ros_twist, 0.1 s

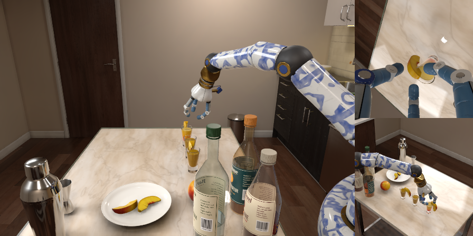R -1 -686 1096, -4 -43 -90, 66 67 -35, 37, tips 0 -27 146, 23 13 146, -23 13 146. Camera 800 27 1444, -66 -67 -33, -71 70 -1

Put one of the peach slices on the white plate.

twist: {linear: {x: 0.000, y: -0.007, z: 0.001}, angular: {x: 0.00, y: 0.00, z: 0.00}}
gripper: {position: 0.038}
thumb: {thumb_x: 0.000, thumb_y: 0.000, thumb_z: 0.000}
index: {index_x: 0.000, index_y: 0.000, index_z: 0.000}
middle: {middle_x: 0.000, middle_y: 0.000, middle_z: 0.000}
